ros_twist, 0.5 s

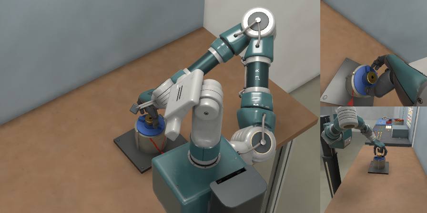R 420 -41 133, 0 -1 -100, 100 -2 0, 60, tips 15 9 124, 24 84 125, 6 84 125, -10 40 66, -21 39 59. Base. Camera -609 477 1420, 60 -32 -73, -49 -87 -1

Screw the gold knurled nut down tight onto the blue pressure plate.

twist: {linear: {x: 0.001, y: 0.003, z: 0.001}, angular: {x: 0.00, y: 0.01, z: 0.58}}
gripper: {position: 0.060}
thumb: {thumb_x: 0.000, thumb_y: 0.000, thumb_z: 0.000}
index: {index_x: 0.000, index_y: 0.000, index_z: 0.000}
middle: {middle_x: 0.000, middle_y: 0.000, middle_z: 0.000}
ring: {ring_x: 0.000, ring_y: 0.000, ring_z: 0.000}
little: {little_x: 0.000, little_y: 0.000, little_z: 0.000}
cmd_vel: {linear: {x: 0.000, y: 0.000}, angular: {z: 0.000}}
